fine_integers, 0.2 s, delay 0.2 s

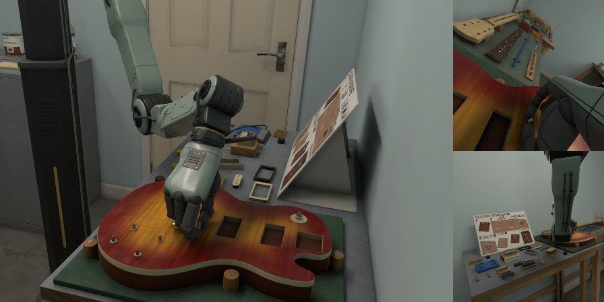R 204 -633 57, 0 0 -100, -62 -78 0, 5, tips 20 39 128, 26 72 131, 8 54 76, -14 51 68. Base. Camera 83 -1264 498, 24 89 -39, 97 -24 5
20365,-63261,5657,29631,-10400,12,524,1979,3865,12844,2578,7196,13087,832,5402,7612,-1375,5121,6762,0,0,0

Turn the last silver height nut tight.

20367,-63278,5635,29649,-10415,-8,840,1929,3614,12861,2554,7432,13104,833,5399,7605,-1373,5204,6686,5,0,2
